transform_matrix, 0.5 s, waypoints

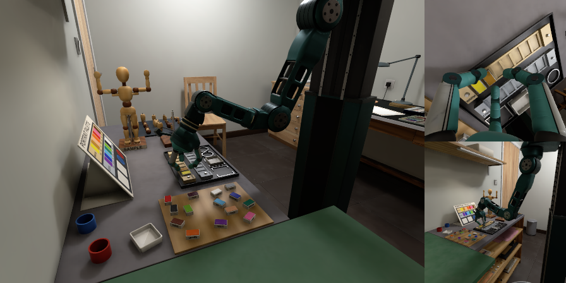R 491 -170 841, -6 -34 -94, -94 -29 17, 35, tips 0 -27 152, 22 13 152, -22 13 152. Base. Camera 795 501 1215, -50 -78 -37, -84 54 -1
matrix: 0.331 -0.942 -0.062 0.491 -0.895 -0.292 -0.338 -0.170 0.300 0.168 -0.939 0.841; gripper: 0.035; thumb: 0.000 -0.027 0.152; index: 0.022 0.013 0.152; middle: -0.022 0.013 0.152
base: 0.000 0.000 0.000

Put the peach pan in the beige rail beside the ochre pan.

matrix: 0.371 -0.927 -0.051 0.491 -0.870 -0.328 -0.369 -0.169 0.325 0.182 -0.928 0.854; gripper: 0.039; index: 0.023 0.013 0.152; middle: -0.023 0.014 0.152
base: 0.000 0.000 0.001
